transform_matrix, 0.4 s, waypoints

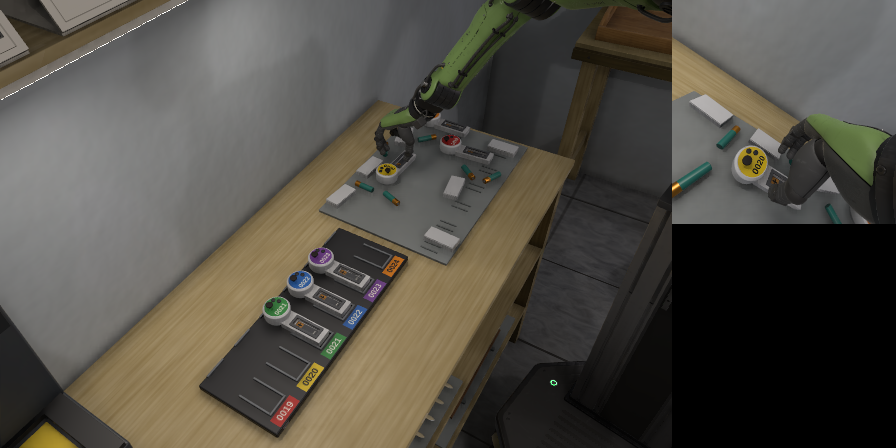R -7 -694 67, 0 1 -100, 10 -99 -1, 46, tips 15 16 124, 24 77 126, 6 77 125, -10 40 66. Base. Camera 876 3 918, -50 -52 -70, -69 73 -5
matrix: 0.995 0.103 -0.005 -0.007 0.103 -0.995 0.012 -0.694 -0.004 -0.013 -1.000 0.067; gripper: 0.046; thumb: 0.015 0.016 0.124; index: 0.024 0.077 0.126; middle: 0.006 0.077 0.125; ring: -0.010 0.040 0.066
base: 0.000 0.000 0.000

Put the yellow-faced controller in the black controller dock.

matrix: 0.994 0.112 0.002 -0.007 0.112 -0.994 -0.003 -0.692 0.002 0.004 -1.000 0.027; index: 0.024 0.077 0.125
